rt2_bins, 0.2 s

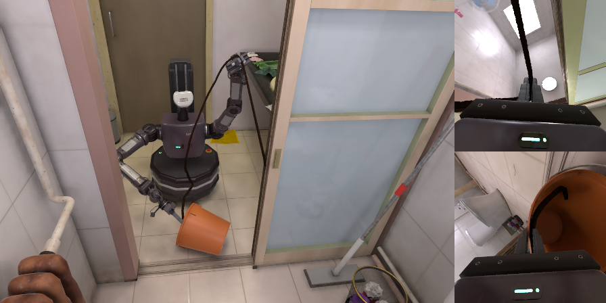R 625 -32 256, 53 69 -50, -66 -5 -75, 10. L 568 266 1174, 89 -7 46, -17 87 47, 4. Camera 1818 22 1556, -82 13 -56, 13 99 4

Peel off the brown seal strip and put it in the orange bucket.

0 128 128 129 128 127 128 209 128 128 128 128 128 128 255
